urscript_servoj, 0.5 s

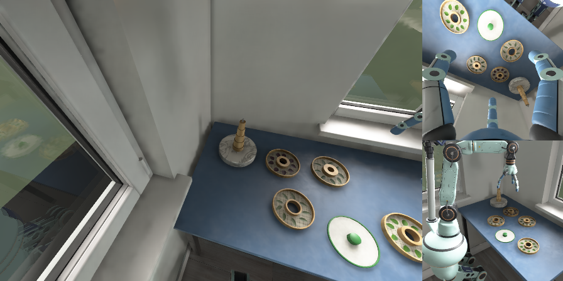R joints 27 -3 88 5 86 -115, 358 -161 1164, 0 0 -100, 3 100 0, 138, tips 0 -77 147, 67 38 147, -67 38 147. Torso joints 190. Base. Camera 54 229 1437, 64 16 -75, 24 -97 0
servoj([0.4668, -0.0556, 1.5286, 0.0829, 1.5036, -2.0070])
rq_move(7)
set_thumb([0.000, -0.077, 0.147])
set_index([0.067, 0.038, 0.147])
set_middle([-0.067, 0.038, 0.147])
set_torso([0.190])
set_base([0.000, 0.000, 0.0000])

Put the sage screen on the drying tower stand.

servoj([0.3608, -0.1034, 1.8732, 0.0678, 1.2014, -1.7422])
rq_move(73)
set_thumb([0.000, -0.062, 0.147])
set_index([0.048, 0.027, 0.147])
set_middle([-0.048, 0.027, 0.147])
